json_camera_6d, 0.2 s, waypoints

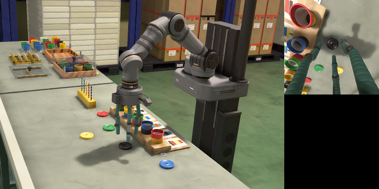R -59 157 1456, -6 94 34, 11 35 -93, 69. Base. Camera 706, 6 -94 -34
{"arm": {"position": [-0.059, 0.157, 1.456], "rotation": [0.992, 0.013, 0.126, 0.114, 0.347, -0.931], "gripper": 0.069}, "base": [0.000, 0.000, 0.000]}

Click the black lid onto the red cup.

{"arm": {"position": [-0.065, 0.176, 1.461], "rotation": [0.991, 0.021, 0.129, 0.114, 0.341, -0.933], "gripper": 0.069}, "base": [0.000, 0.000, 0.000]}
